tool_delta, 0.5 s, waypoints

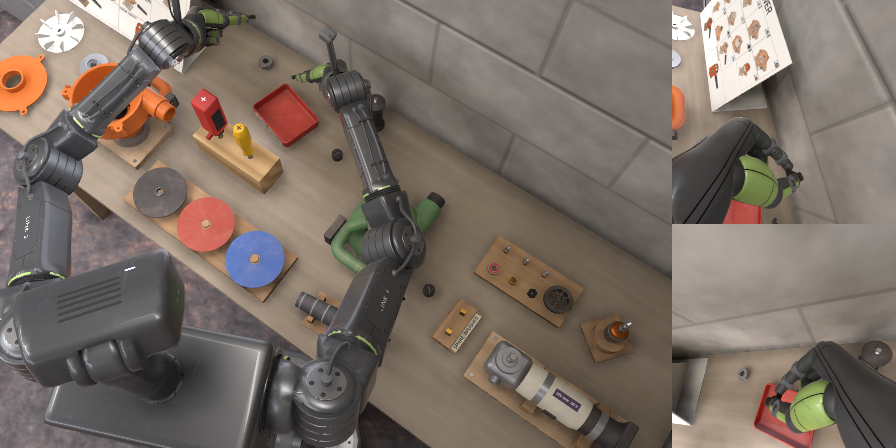R -122 1194 784, -76 57 30, 61 48 63, 0, tips 17 36 124, 17 57 126, 6 45 63, -10 43 56, -22 42 51. L -240 1063 833, 79 47 38, 60 -48 -64, 0, tips 18 -36 124, 17 -56 126, 6 -45 63, -10 -43 56, -22 -42 51. Base. Camera 1363, -5 93 36, 100 5 0

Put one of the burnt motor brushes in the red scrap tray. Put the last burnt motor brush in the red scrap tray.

R463506586481480468500t501514495i502486494m500500500r500500500l500500500 L500500500500500500500t501485495i502515494m500501501r500500500l500500500 B500500500
